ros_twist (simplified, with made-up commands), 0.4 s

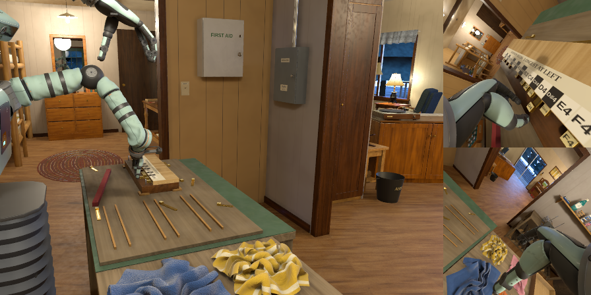R 379 -413 520, 0 0 -100, 100 0 0, 81, tips 13 -10 103, 18 89 104, 3 90 105. L 500 239 61, -8 0 -100, -2 -100 0, 13, tips 12 -21 104, 13 -58 105, 5 -37 60. Base. Camera 258 -1178 506, 39 89 -23, 92 -40 1

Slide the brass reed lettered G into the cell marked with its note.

right_twist: {linear: {x: 0.000, y: 0.000, z: 0.000}, angular: {x: 0.00, y: 0.00, z: 0.00}}
right_gripper: {position: 0.081}
right_thumb: {thumb_x: 0.000, thumb_y: 0.000, thumb_z: 0.000}
right_index: {index_x: 0.000, index_y: 0.000, index_z: 0.000}
right_middle: {middle_x: 0.000, middle_y: 0.000, middle_z: 0.000}
left_twist: {linear: {x: 0.042, y: 0.018, z: -0.001}, angular: {x: 0.00, y: 0.00, z: 0.00}}
left_gripper: {position: 0.014}
left_thumb: {thumb_x: 0.001, thumb_y: 0.002, thumb_z: -0.001}
left_index: {index_x: 0.000, index_y: 0.000, index_z: 0.000}
left_middle: {middle_x: 0.000, middle_y: 0.001, middle_z: 0.004}
cmd_vel: {linear: {x: 0.000, y: 0.000}, angular: {z: 0.000}}
